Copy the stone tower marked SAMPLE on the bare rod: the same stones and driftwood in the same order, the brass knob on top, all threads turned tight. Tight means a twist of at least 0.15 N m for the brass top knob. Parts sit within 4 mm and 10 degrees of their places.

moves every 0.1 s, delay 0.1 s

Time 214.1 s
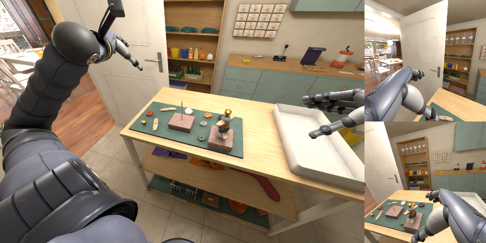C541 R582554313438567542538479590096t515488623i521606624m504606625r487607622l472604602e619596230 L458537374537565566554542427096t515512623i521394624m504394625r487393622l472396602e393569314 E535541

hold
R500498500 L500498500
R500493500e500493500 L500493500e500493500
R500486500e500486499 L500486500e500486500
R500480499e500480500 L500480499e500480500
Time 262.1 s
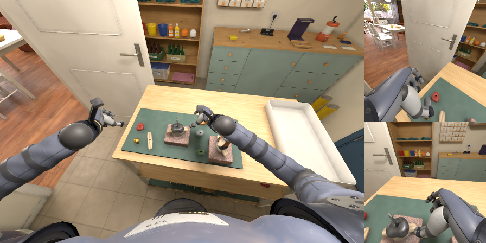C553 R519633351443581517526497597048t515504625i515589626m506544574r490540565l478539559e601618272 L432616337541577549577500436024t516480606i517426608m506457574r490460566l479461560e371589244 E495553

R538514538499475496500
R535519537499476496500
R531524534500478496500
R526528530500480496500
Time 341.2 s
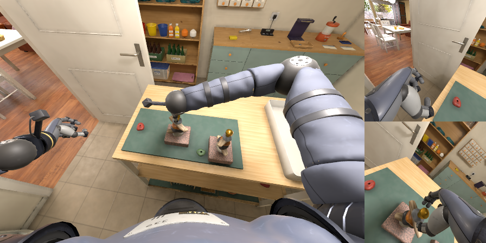C553 R496623345500600500505500600045t515517624i524577625m506577626r490540566l478539559e573554321 L403613323541576550577500436024t516480606i517426608m506457574r490460566l479461560e365539224 E495553

R508476495500512499500m500505500
R513476492500520500500
R518480489500523500500e499491500
R522484487499524500500e500490499
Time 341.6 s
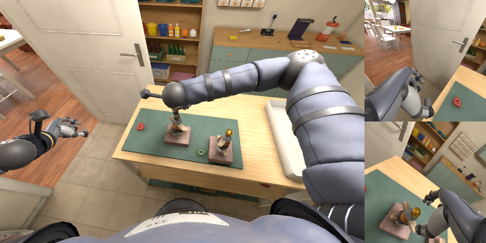C553 R499613343500600500523500597060t515510624i524584625m506584625r490540566l478539559e573550321 L403613323541576550577500436024t516480606i517426608m506457574r490460566l479461560e365539224 E495553

R524489486499525500500e499484498
R525492485500525500500e500479497
R526493484500525499500e499474496
R527495484499525499500e501474495
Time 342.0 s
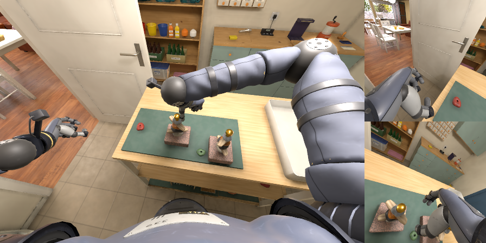C553 R509608337499600501557500582060t515509624i524584625m506585625r490540566l478539559e573543320 L403613323541576550577500436024t516480606i517426608m506457574r490460566l479461560e365539224 E495553

R527496484499525500500e503476494
R527497484500525500500e503476493
R527498484499525499500e502475492
R526498484499524499500e503473490
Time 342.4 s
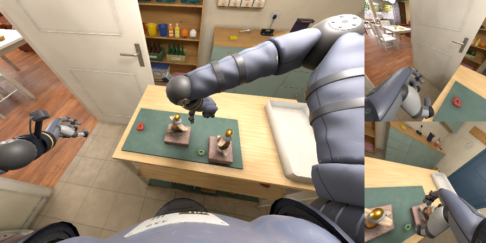C553 R521606330499600501584500555060t515509624i524584625m506585625r490540566l478539559e575532318 L403613323541576550577500436024t516480606i517426608m506457574r490460566l479461560e365539224 E495553

R523498486500518500500e505477490
R519499489500511500500e506482491
R511500494499505500500e503489494
R504500498
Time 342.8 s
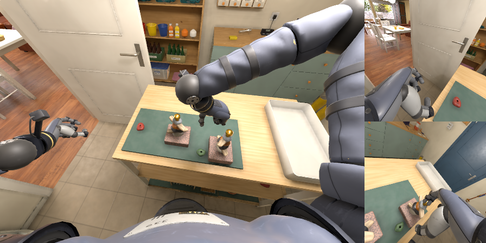C553 R531605324500600501595500530060t515509624i524584625m506585625r490540566l478539559e577522314 L403613323541576550577500436024t516480606i517426608m506457574r490460566l479461560e365539224 E495553

hold
hold
hold
hold
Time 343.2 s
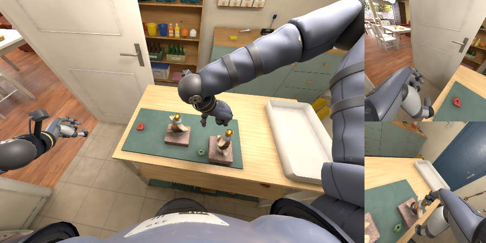C553 R532605324500600500596500529060t515509624i524584625m506585625r490540566l478539559e577521313 L403613323541576550577500436024t516480606i517426608m506457574r490460566l479461560e365539224 E495553

hold
hold
hold
hold
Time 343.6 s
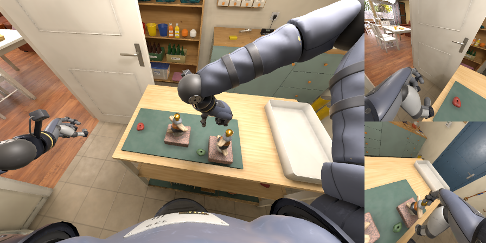C553 R532605324500600500596500529060t515509624i524584625m506585625r490540566l478539559e577521313 L403613323541576550577500436024t516480606i517426608m506457574r490460566l479461560e365539224 E495553

hold
hold
hold
hold
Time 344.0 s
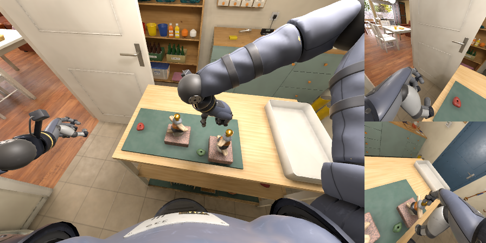C553 R532605324500600500596500529060t515509624i524584625m506585625r490540566l478539559e577521313 L403613323541576550577500436024t516480606i517426608m506457574r490460566l479461560e365539224 E495553

done
